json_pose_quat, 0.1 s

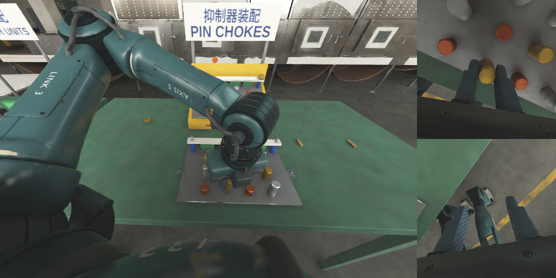R 341 -331 1053, 0 0 -100, -30 -96 0, 50. L 311 64 909, 15 10 -98, 58 -82 0, 21. Base. Head 23 40. Camera 108 33 1218, 71 30 -64, 39 -92 0
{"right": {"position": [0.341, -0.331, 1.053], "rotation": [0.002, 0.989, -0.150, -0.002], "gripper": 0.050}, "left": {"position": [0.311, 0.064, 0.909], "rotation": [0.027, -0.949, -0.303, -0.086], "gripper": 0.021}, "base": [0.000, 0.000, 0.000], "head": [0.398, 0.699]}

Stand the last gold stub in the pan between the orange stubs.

{"right": {"position": [0.341, -0.330, 1.053], "rotation": [0.003, 0.989, -0.149, -0.002]}, "left": {"position": [0.311, 0.063, 0.907], "gripper": 0.000}}
